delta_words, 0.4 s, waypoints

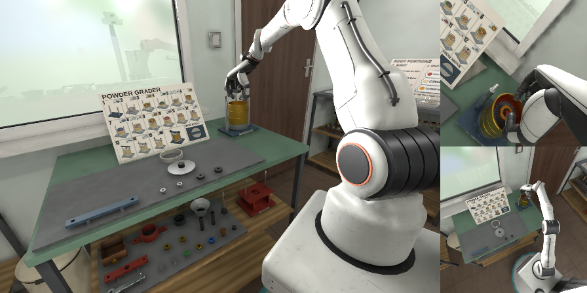R 74 222 1019, -1 100 0, -68 -1 73, 19, tips 24 38 155, 24 95 157, 9 61 105, -14 58 93, -30 56 84. Base. Camera 392, -2 43 90, 100 6 0

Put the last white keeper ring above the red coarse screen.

R up 5 tipaway 0t500499500i500500500m500500500r500500500l500500500 B500500500
